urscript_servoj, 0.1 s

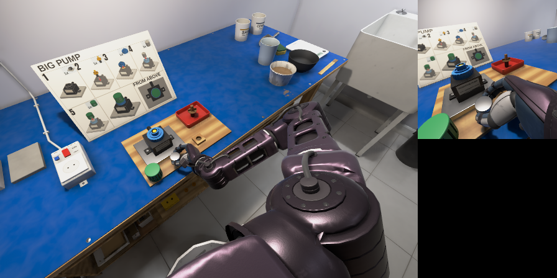R joints 49 59 -101 126 -22 -68 167, 442 -148 41, 54 57 -62, 73 -69 0, 29, tips 13 19 104, 20 61 105, 6 61 105, -8 34 53, -18 33 48. Torso joints 628. Base. Camera 110 -47 581, 48 -36 -80, -60 -80 0
servoj([0.8616, 1.0341, -1.7618, 2.2056, -0.3884, -1.1823, 2.9143])
rq_move(162)
set_thumb([0.013, 0.019, 0.104])
set_index([0.020, 0.061, 0.105])
set_middle([0.006, 0.061, 0.105])
set_ring([-0.008, 0.034, 0.053])
set_little([-0.018, 0.033, 0.048])
set_torso([0.628])
set_base([0.000, 0.000, 0.0000])

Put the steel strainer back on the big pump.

servoj([0.8391, 1.0971, -1.6233, 2.3146, -0.2769, -1.1728, 2.7726])
rq_move(210)
set_thumb([0.013, 0.030, 0.102])
set_index([0.019, 0.055, 0.104])
set_middle([0.006, 0.054, 0.103])
set_ring([-0.008, 0.034, 0.051])
set_little([-0.017, 0.033, 0.047])
set_torso([0.627])
set_base([0.000, 0.000, -0.0001])
